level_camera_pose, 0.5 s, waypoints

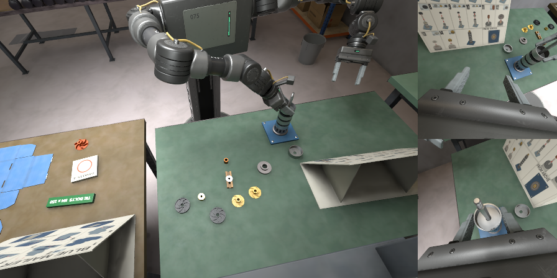R 290 626 599, 70 71 5, 7 0 -100, 57. L 526 575 686, -22 71 -67, -95 0 31, 76. Base. Camera 790, -4 81 58, 100 5 0
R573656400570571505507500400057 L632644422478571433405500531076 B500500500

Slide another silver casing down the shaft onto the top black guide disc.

R572658400570571504507499400076
